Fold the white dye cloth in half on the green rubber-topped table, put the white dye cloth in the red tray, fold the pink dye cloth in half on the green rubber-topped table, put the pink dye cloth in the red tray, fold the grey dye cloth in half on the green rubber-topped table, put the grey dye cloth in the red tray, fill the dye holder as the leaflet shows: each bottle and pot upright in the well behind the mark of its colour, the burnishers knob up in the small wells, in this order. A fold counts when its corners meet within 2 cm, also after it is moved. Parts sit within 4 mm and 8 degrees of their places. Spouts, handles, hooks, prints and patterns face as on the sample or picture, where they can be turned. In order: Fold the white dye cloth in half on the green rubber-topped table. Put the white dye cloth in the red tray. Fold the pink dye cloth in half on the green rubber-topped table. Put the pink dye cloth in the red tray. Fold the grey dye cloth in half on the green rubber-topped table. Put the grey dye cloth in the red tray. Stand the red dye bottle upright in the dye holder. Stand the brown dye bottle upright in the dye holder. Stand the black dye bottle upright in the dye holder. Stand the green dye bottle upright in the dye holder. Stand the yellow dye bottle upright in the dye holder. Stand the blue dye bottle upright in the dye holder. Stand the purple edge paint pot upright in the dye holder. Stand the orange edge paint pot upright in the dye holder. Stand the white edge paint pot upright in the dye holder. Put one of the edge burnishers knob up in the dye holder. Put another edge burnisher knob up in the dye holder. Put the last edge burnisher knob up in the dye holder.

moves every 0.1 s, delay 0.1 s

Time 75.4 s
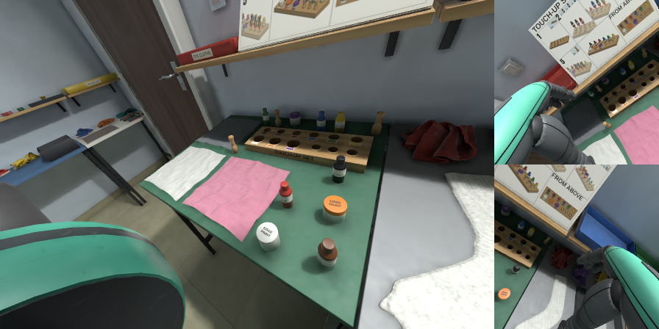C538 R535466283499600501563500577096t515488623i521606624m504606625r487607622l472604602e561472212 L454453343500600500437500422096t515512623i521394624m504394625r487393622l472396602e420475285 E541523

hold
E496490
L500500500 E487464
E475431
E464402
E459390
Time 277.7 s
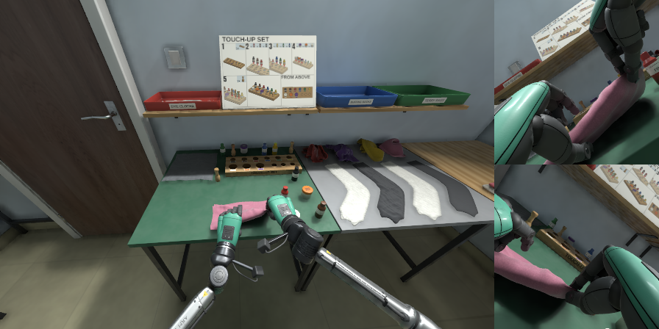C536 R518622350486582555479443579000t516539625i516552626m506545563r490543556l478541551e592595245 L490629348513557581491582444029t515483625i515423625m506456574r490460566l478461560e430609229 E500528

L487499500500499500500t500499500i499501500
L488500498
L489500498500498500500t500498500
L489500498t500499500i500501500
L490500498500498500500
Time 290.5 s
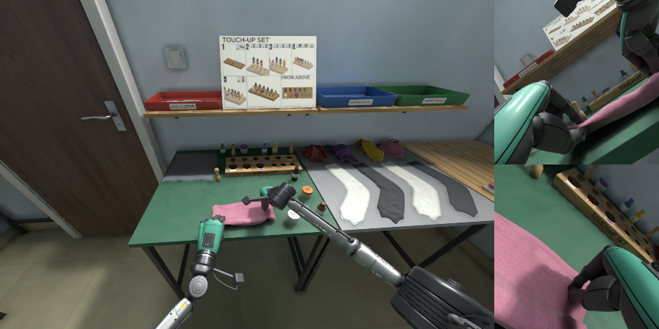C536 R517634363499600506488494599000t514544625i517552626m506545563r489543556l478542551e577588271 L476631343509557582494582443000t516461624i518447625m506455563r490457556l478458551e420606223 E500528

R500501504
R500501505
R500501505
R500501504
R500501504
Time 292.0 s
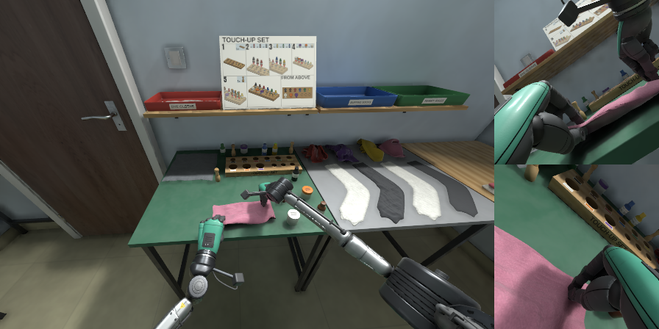C536 R516634368499600505488495599000t513544625i518552626m506545563r489543556l478542551e573587275 L476631343509557582494582443000t516461624i518447625m506455563r490457556l478458551e420606223 E500528

R500496501
R500491500t503516494i502483493m500500501r500500501l500499501
R500487500t502505497i500494497m500499505r500500502l501498503
R500487499501500501500t502499499i500499499m500499509r500498506l500499505
R500487498505499501500t501492500i498506500m500501508l501498506
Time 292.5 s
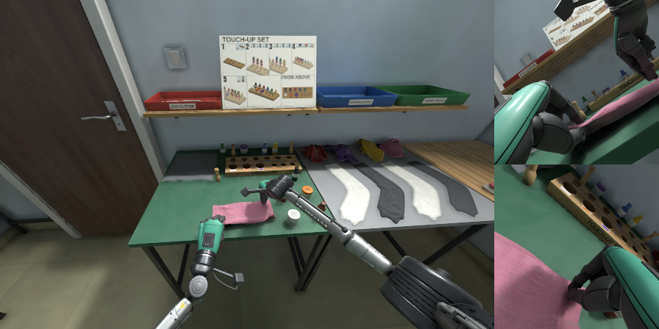C536 R516629368499600506488494599000t514542624i517553626m506544568r490542559l478540554e574586275 L476631343509557582494582443000t516461624i518447625m506455563r490457556l478458551e420606223 E500528

R500489495508497501500t501497500i499502500m500500506r500499503 L500499500499501500500
R500489491510496502500t501493500i499506500m500500504r500500502l501499503 L500498500
R500488487511497503500t500498500i499502500r500500502 L500498500500501500500
R499488483511497503500t500493500i499507500l500500502 L500497500
R498488480512496502500t500498500i499502500r500500502 L500497500500501500500
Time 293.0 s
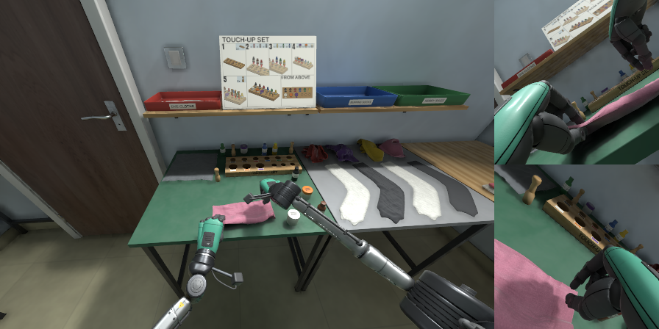C536 R515623363495597524483476596001t515535624i516559626m506544575r490541564l479539559e581589267 L476630343510558581493582443000t516461624i518447625m506455563r490457556l478458551e420606223 E500528

R497489478513495503500t500493500i499507500r500500502 L500496500
R497492477514496503500t500498500i500502500 L500496500500501500500
R497495477514496503500t500493500i499507500r500499501 L500496500500502500500
R497498479514496504500t500499500i500501500e513507472 L499496500
R497501481514496504500t500494500i500506500 L499495501500501500500
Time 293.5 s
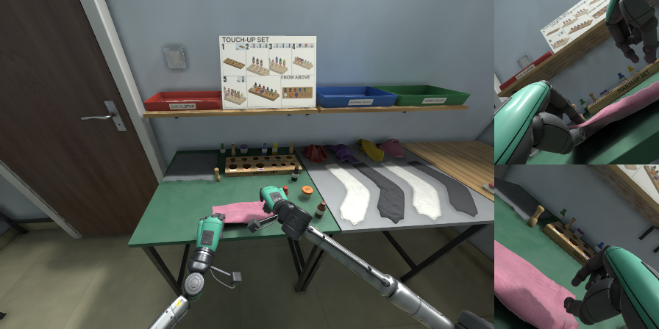C536 R513619353487588547478452585011t515528624i515565626m507544575r490540566l478539560e589593253 L476628344512558581492582443000t516461624i518447625m506455563r490457556l478458551e419606223 E500528

R496504482514496504500t500499500i500501500 L500495501500501500500
R496505483514497505500t500494500i500506500 L500495501
R495506484513497505500t501499500i500501500 L500495501500501500500
R496506486512498504500t501494500i500506500 L500495501500502499500
R497506488512498504500t500499500i500501500 L500495501
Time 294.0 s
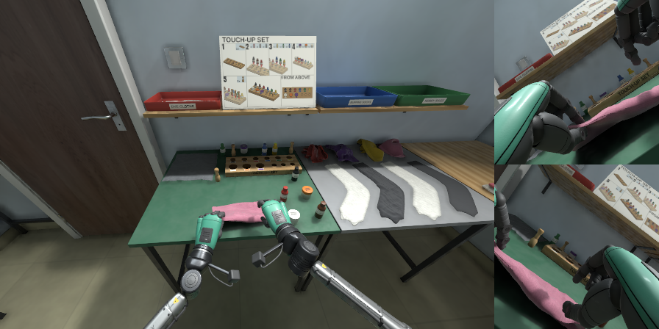C536 R511621345478574563478433571017t515524624i515569626m507544575r490540566l478539560e589598240 L476626344513558580491581443000t516461624i518447625m506455563r490457556l478458551e418606223 E500528

R498506490511498504500t500495500i500505500e476515465 L500495500
R499508491509498503500e473513467 L500496500500501500500
R500508493508499502500e472511471 L500497500
R500513494506499501500t500499500e475508477 L500497501
R500516495504500501500e492502492 L500497501
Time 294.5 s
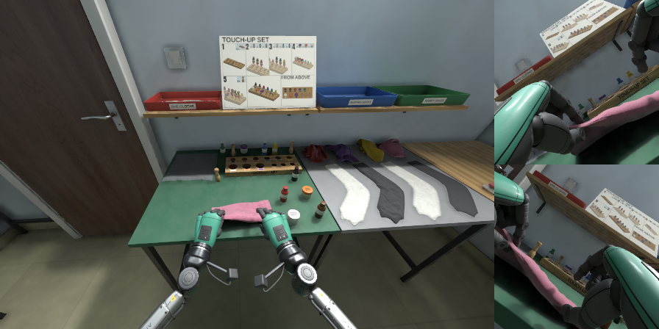C536 R510624341472561574479421558025t515519624i515575626m507544575r490540566l478539560e576605222 L476624344515558580490582443000t516461624i518447625m506455563r490457556l478458551e417605223 E500528

R500514495504499501500e510497505 L500497501
R500507497
hold
hold
hold
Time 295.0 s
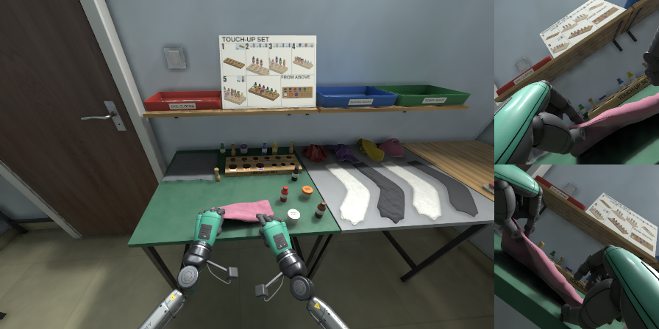C536 R510629339471558576480418554025t515519624i515575626m507544575r490540566l478539560e577605222 L476623345515558580490582443000t516461624i518447625m506455563r490457556l478458551e417605223 E500528

hold
R499499502
R498499505501500501500
R498500507
R499500508
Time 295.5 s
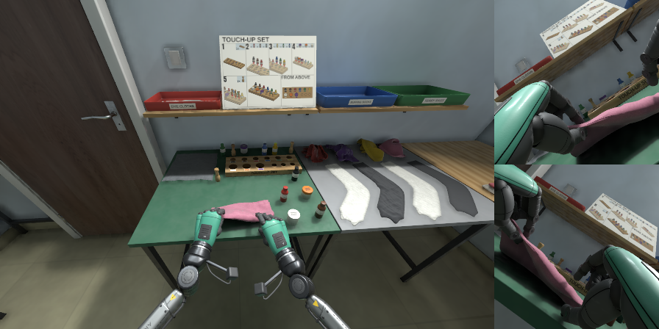C536 R509629341471557577480418553025t515519624i515575626m507544575r490540566l478539560e577605223 L476623345515558580490582443000t516461624i518447625m506455563r490457556l478458551e418605223 E500528

R499499509
R498500510
R498500511
R499500511
R499499510
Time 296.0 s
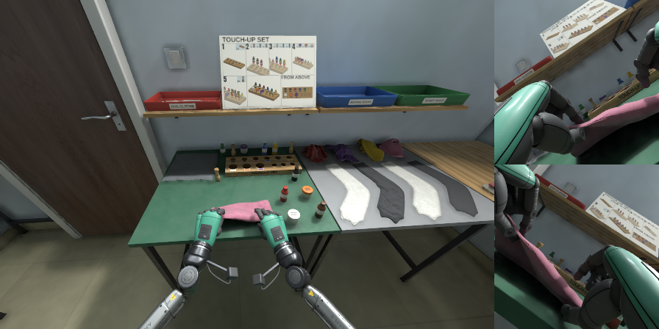C536 R509629346471557577480418553025t515519624i515575626m507544575r490540566l478539560e575606229 L476623345515558580490582443000t516461624i518447625m506455563r490457556l478458551e418605223 E500528

R499500509
R500500507
R500500506
hold
hold
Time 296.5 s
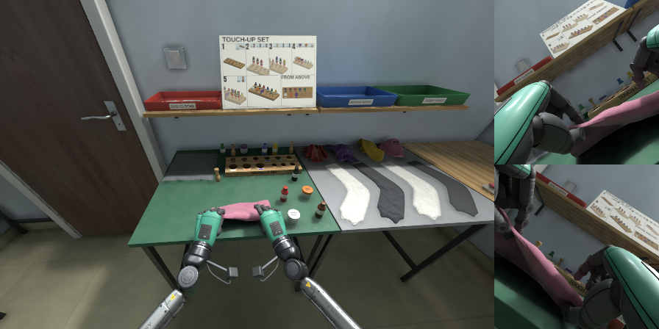C536 R508629350471557577480418553025t515519624i515575626m507544575r490540566l478539560e575606232 L476623345515558580490582443000t516461624i518447625m506455563r490457556l478458551e418605223 E500528

hold
R501500500t500501500i500499500
R501500499t500505499i500494499m500499499l501500499
R501501499500500499500t500503500i500497500l501500500
R501501498t500503500i500497500
Rt500507499i500493499m500500498r500501498l500500498
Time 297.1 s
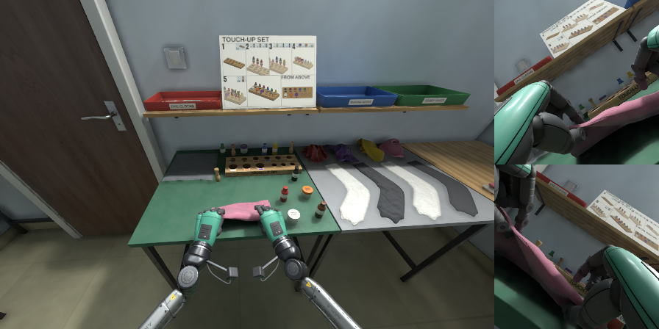C536 R509629350471557577480418553019t515523624i515571625m507543574r490540566l479539560e575606232 L476623345515558580490582443000t516461624i518447625m506455563r490457556l478458551e418605223 E500528

R501500498t500503500i500495500m500500501r500501500l500501500
R501501498t500503500i500495500r500500501l500501500
R501501498t500502501i500497501l500500501
Ri500496500
R501500498t500504500i500495500
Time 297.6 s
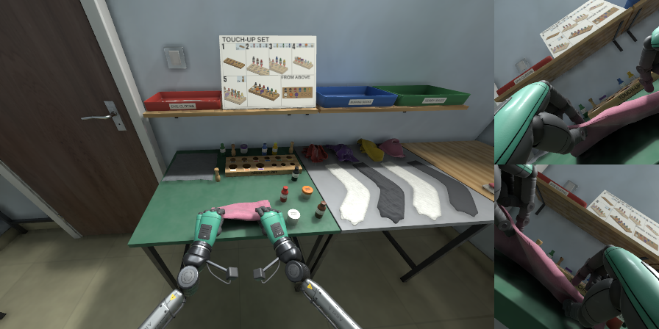C536 R509630349471557577480418553011t515528624i515564626m507543575r490540566l478539560e576605231 L476623345515558580490582443000t516461624i518447625m506455563r490457556l478458551e418605223 E500528

Rt500505500i500496500
R501501498t500505500i501495500
R501501498t500504500
R501501498t500505500i501494500
Rt499505500i500495500
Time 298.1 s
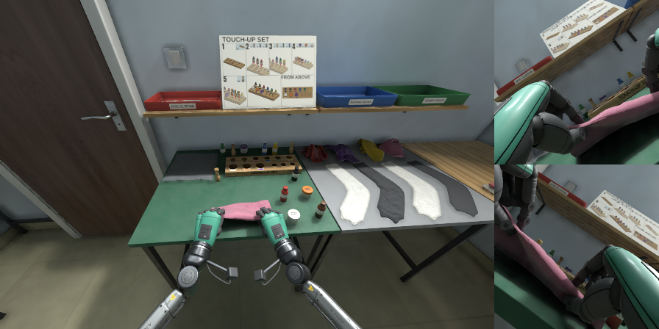C536 R510630348471557577480418553001t515534624i516557626m507543575r490540566l478539560e576605230 L476623345515558580490582443000t516461624i518447625m506455563r490457556l478458551e418605223 E500528

R500501498t499505500i500494500
Rt500505500i501494499
Rt500505500i501494499
Rt500506500i501494498
Rt500508499
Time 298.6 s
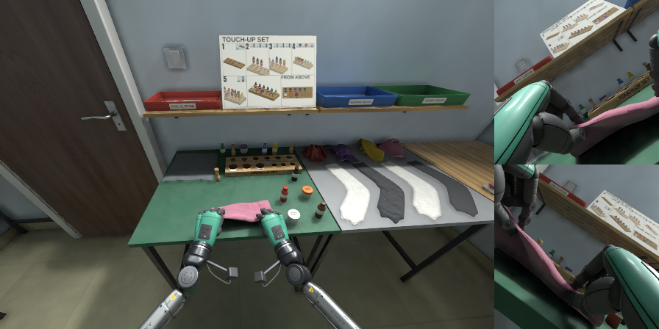C536 R510630347471557577480418553000t515538625i517553626m507543575r490540566l478539560e577605230 L476623345515558580490582443000t516461624i518447625m506455563r490457556l478458551e418605223 E500528

Rt501507498
Rt502516495i502488496m500500498r500500498l501500498
Rt502523492i503481492m500500497r500500497
Rt503525491i504480491m500500497l501500497
Rt502524491i503480491m500500497r500500497
Rm500500497r500500497l501500497
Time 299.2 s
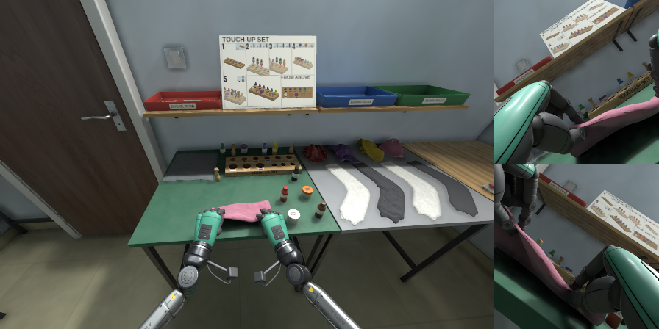C536 R510630347471557577480418553000t515539626i517552626m507543572r490540564l479539557e577605230 L476623345515558580490582443000t516461624i518447625m506455563r490457556l478458551e418605223 E500528

Rm500500497r500500497
Rm500500497r500500497l500500498
Rm500500497r500501497l500500498e504498503
Rm500500497l500500498e509496507
R500496501499500500500m500500497r500501497l500501498e509496507 L500498501
